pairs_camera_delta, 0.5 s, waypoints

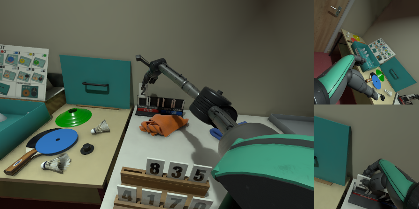R -85 -120 800, -47 70 54, 13 -55 83, 1, tips 16 39 124, 24 55 126, 6 56 125, -10 42 59, -22 40 53. L -546 151 49, 35 -25 90, 93 17 -32, 96, tips 15 12 123, 21 -106 124, 4 -106 125, -13 -107 122, -28 -104 102. Base. Head -42 26. Camera 519, 8 -85 -51

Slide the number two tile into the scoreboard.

R: position x=-4 y=+36 z=+22 grip=-1 thumb thumb_x=+1 thumb_y=+7 thumb_z=-2 index index_x=-1 index_y=-3 index_z=-2 middle middle_x=+0 middle_y=-3 middle_z=-1 ring ring_x=+1 ring_y=-1 ring_z=+1 little little_x=+1 little_y=+0 little_z=+1 | L: position x=+0 y=+0 z=+0
